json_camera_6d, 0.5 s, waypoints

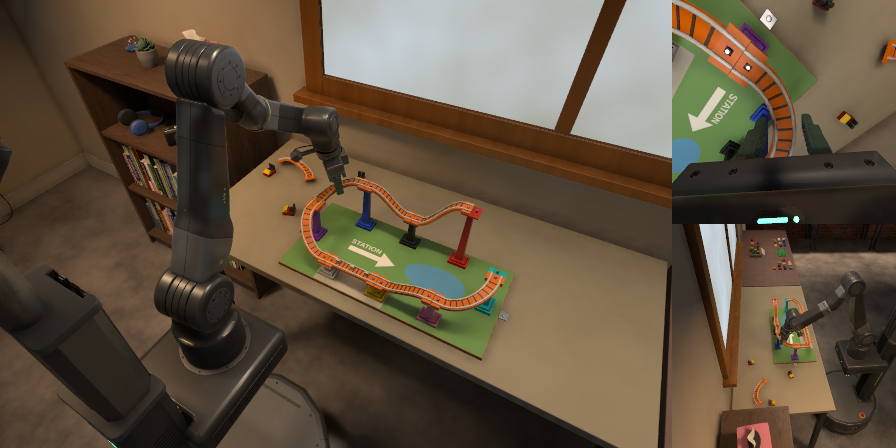R 3 -114 1192, 18 60 78, -28 -73 63, 43. Base. Camera 1706, -2 -72 -70
{"arm": {"position": [0.003, -0.114, 1.192], "rotation": [-0.945, 0.325, -0.038, -0.276, -0.730, 0.625], "gripper": 0.043}, "base": [0.000, 0.000, 0.000]}

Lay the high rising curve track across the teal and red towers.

{"arm": {"position": [-0.010, -0.137, 1.180], "rotation": [-0.949, 0.313, -0.036, -0.266, -0.736, 0.622], "gripper": 0.043}, "base": [0.000, 0.000, 0.000]}
